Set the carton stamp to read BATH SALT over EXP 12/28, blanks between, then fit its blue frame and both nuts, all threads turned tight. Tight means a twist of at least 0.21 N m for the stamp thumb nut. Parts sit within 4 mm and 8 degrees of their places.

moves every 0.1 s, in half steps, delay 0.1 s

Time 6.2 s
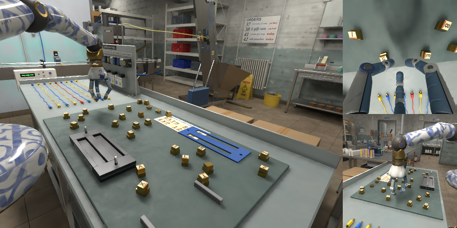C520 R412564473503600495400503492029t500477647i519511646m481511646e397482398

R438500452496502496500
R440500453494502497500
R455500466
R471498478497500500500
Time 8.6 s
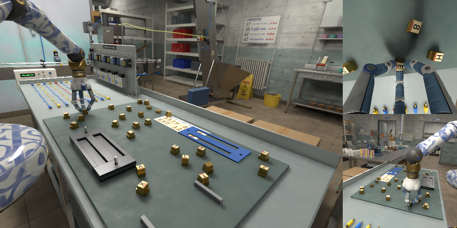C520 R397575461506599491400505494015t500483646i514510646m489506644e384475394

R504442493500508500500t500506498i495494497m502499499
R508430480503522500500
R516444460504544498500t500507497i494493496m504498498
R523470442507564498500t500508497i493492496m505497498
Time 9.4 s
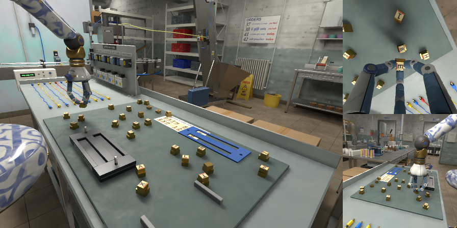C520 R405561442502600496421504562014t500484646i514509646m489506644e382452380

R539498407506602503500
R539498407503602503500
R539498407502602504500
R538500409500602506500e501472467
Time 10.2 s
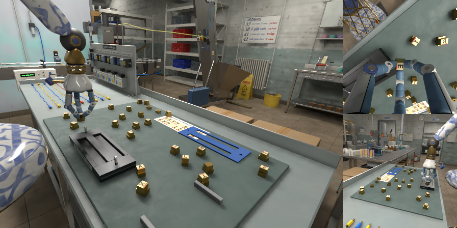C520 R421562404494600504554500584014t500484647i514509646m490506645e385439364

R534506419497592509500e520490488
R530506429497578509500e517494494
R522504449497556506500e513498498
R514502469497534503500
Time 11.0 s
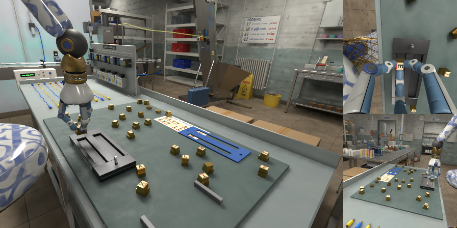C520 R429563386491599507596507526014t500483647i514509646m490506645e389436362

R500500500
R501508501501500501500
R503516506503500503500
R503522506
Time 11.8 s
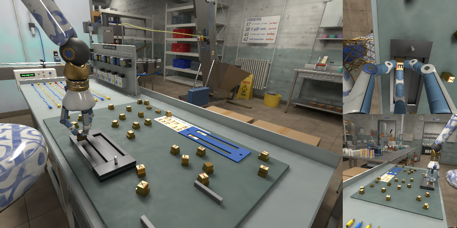C520 R429569387490599508596508527014t500483647i514509646m489506645e392440368

R499512501
R499506501
R499502501t500507497i493492495m502498498
Rt500502499i498497499m501499500
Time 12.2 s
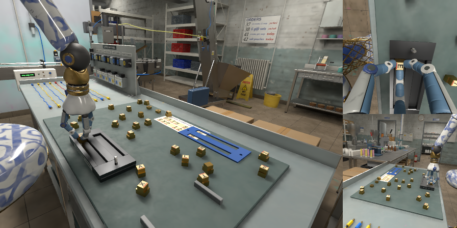C520 R429572387490599508596508527014t500483647i514508646m489506645e393441369

R501498499t500499500i501500500m499500500
Rt500499500i501501500m499501500
Rt500499500i502501500m498501500
Rt500498500i502501500m498502500
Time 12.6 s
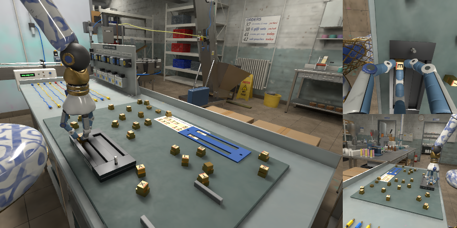C520 R429572387490599508596508527018t500481647i516510647m488506645e393441369

Rt500495500i504502500m494504501
Rm494504501
Rt500498500m495503501
R500496500m497502501
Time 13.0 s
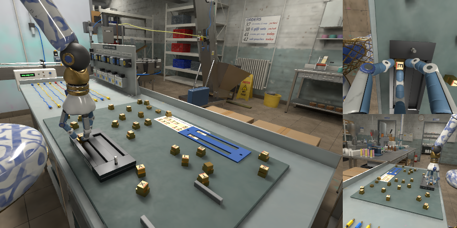C520 R429572387490599508596508527028t500477647i519511647m483510646e393441369

R500482500
R501468499501498499500
R513464493501490499500m499500500
R528470485500478497500
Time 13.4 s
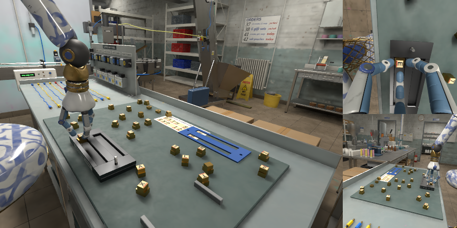C520 R429567387490599509596507528029t500477647i520512647m481511647e392437364

R553484473498458496500
R571494458500440494500e545504505
R586500439500428494500
R593500426498418493500
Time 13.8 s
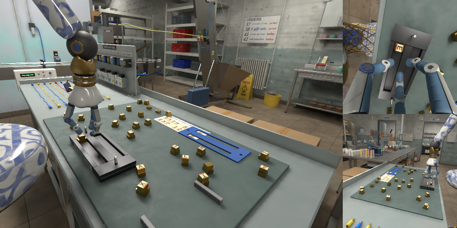C520 R441564380491599506581504558030t500477647i520512647m480511647e401437364

R589500416497414494500
R582500412496412496500
R582502412497414497500e569506483
R586506416497414497500e570512484
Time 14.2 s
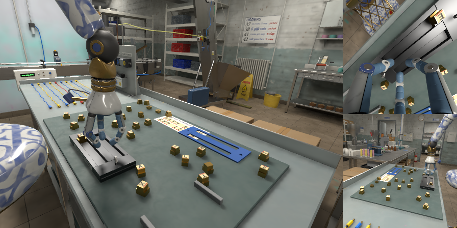C520 R459564363492600500533503594030t500477647i520512647m480511647e417437360

R590510420496412499500e575518486
R589514425494414500500e577522483
R582518432496422502500e573522482
R571518441496432502500e563522480
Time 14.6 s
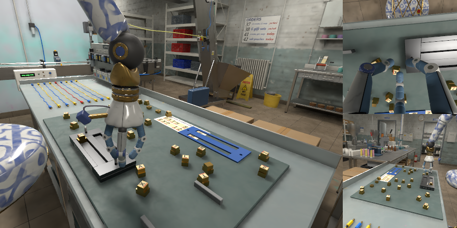C520 R478567346493600494473504596030t500477647i520512647m480511647e433441356

R550514457497450500500e544516484
R531508474499470499500
R514504488499486499500
hold
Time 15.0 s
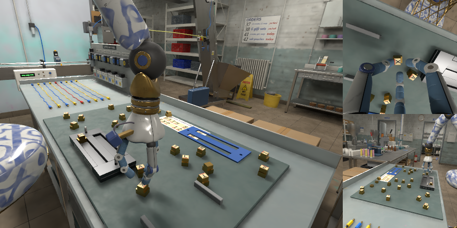C520 R487569338495599491444505583030t500477647i520512647m480511647e440444353

R500498500500500500500
hold
hold
R501510501
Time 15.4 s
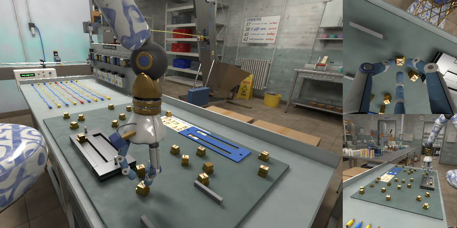C520 R487569338495599490444505582030t500477647i520512647m480511647e440444353

R503520503500502500500
R501526501
R499526501t500504500i497498500m503499500
R499520501t500506500i495497500m504498500
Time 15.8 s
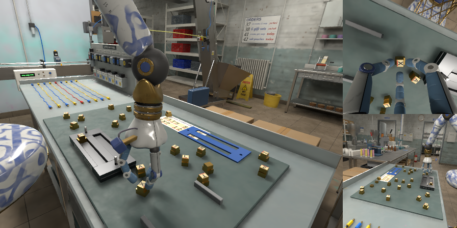C520 R488573338495599490444505583030t500477647i520512647m480511647e443447354

R500512500t500506500m504498500
Rt500505500i495497500m504497500
Rt500502499i498499499m502499499
Rt500505497i494496496m505497497
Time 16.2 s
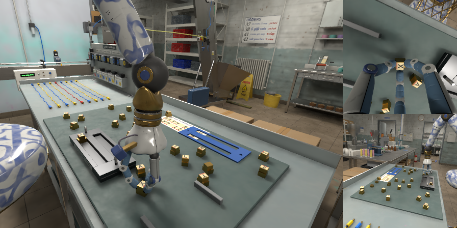C520 R488576338495599490444505583020t500483647i516510647m484509647e444447354

Rt500508495i490493494m508496495
Rt500509495i490492494m508495495
Rt500508496m506497497
R500490500t500505498i494493497m502499500
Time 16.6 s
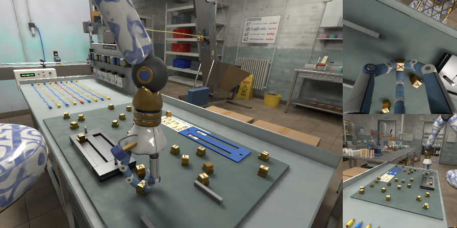C520 R488576338495599491444505583014t500484646i514510646m489506644e444447354

R500474500
R493454504500506500500i495493497
R485434513501514499500m502499499
R468436528500532497500e434464506
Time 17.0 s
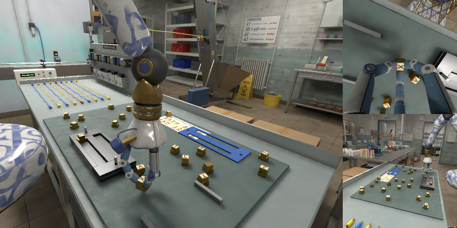C520 R487569339495599491447505585015t500484646i514510646m489507645e437442353

R444458546501556496500t500506498i493493496m503498498e430472518
R421484565501576496500t500507497i492492495m504498497e427480527
R404496577503592497500t500508496i491491494m505497497e420484529
R396500583503602497500
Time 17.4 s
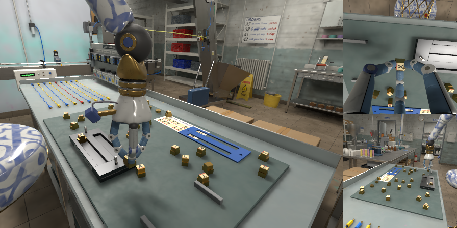C520 R474561350495600494487506599014t500484646i514509646m489506644e421437358

R394502584503606497500
R396504588503606500500i492491495
R399506591504606501500e413504524
R403508587503600503500e413510524
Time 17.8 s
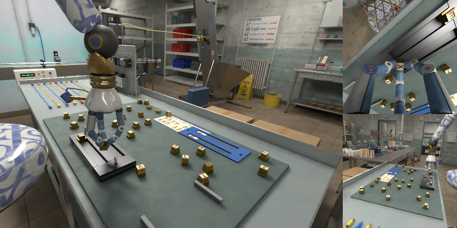C520 R452562368495600499559504581014t500484646i514509646m489506644e403436362

R408508575503590503500e421510516
R425506555503572503500e439508505
R448504534503548503500e460504501
R474502519503526503500e482502499
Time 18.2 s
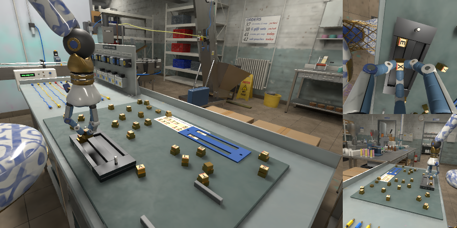C520 R434564381495600503594504535014t500484646i514509646m490506644e389438364

R490500507503512503500
R499500501i492490495m504498498
hold
hold
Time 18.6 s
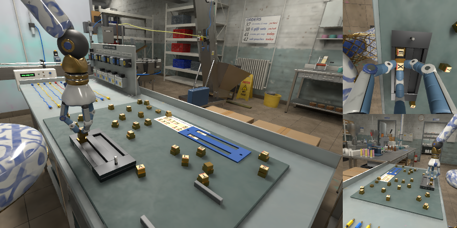C520 R432564383494600505596505527014t500483646i515509646m490506644e388438364

hold
R501506499503504503500
R501514499507508504500
R501522499507506504500
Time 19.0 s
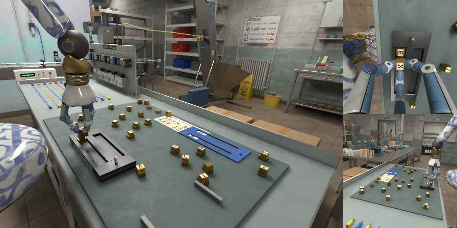C520 R432565383493599507597505525014t500483646i515508646m490506644e391438365

R500524497
R499522499
R499520501
R500516503
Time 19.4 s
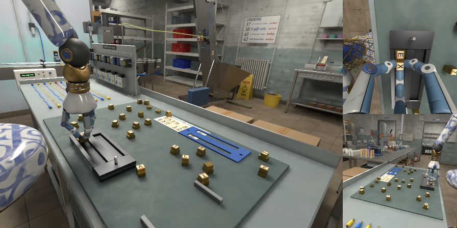C520 R432570383491599509597506524014t500483646i515508646m490506644e394440368

R499512501
R499506501
R499502501t500506498i493492496m502498499
Rt500502499i498497499m501499500
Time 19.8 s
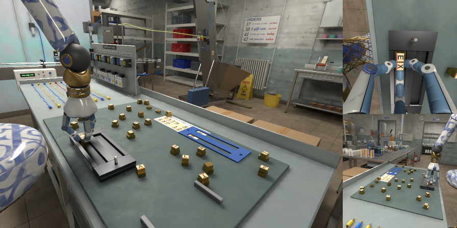C520 R432572383491599509597506524014t500483646i515508646m490506644e395441370

R500498500t500499500i501500500m499500500
Rt500499500i501501500m499501500
Rt500499500i502501500m498501500
Rt500498500i502501500m498502500
Rt500497500i503501500m497502500
hold
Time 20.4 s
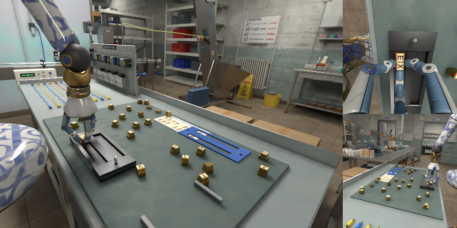C520 R432572383491599509597506524020t500480647i517510647m487507644e395441370

Rt500498500i502501500m496502501
R500496500m496502502
R500482500t500499500m496502502
R501466501500502500500m497502502
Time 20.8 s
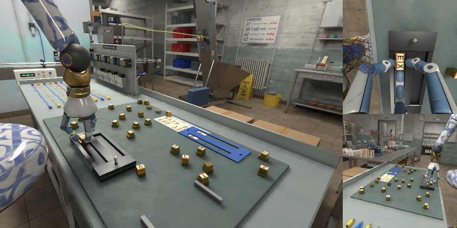C520 R432571383491599509597506524027t500478647i519511647m483510645e394440368

R510448513
R523440528499502499500m498501501e475486474
R541456553499504499500e485510510
R558480575499506499500e502536549
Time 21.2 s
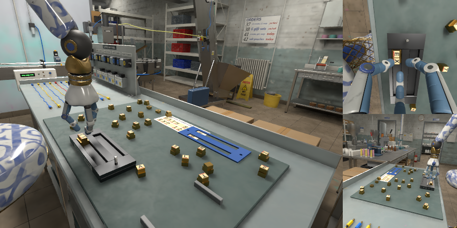C520 R434562386492599510597506523029t500477647i520511647m481511647e391437363

R575496595500508500500e520554572
R583500604500508500500e533564576
R586500610500508500500e540568571
R587500611501508499500e548570565
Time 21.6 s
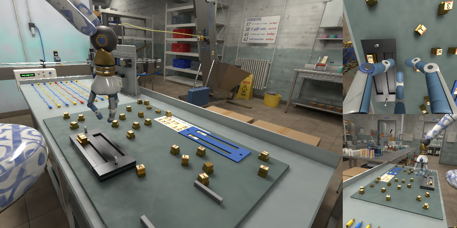C520 R450560407492599508598506517029t500477647i520511647m480511647e396450379

R587500611501508499500e555574558
R586500610501510499500e563576550
R586502610501510499500e572582541
R584502609503508497500e581586534
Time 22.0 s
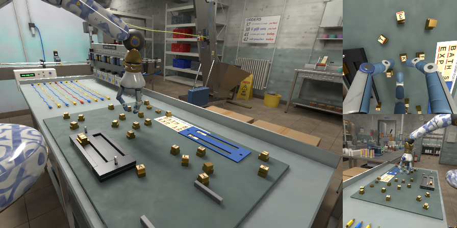C520 R468560430493599507599506510029t500477647i520511647m480511647e409467390

R578502600503508497500e585588524
R567502586503506500500
R547502561503504500500
R530500538
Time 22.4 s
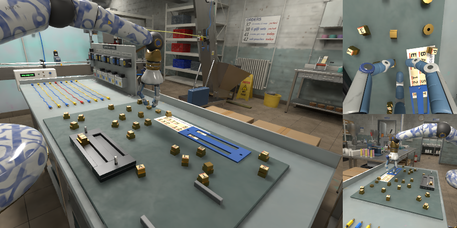C520 R482560449494600507600506506029t500477647i520511647m480511647e426484393

R515498520504502498500
hold
hold
R500500500
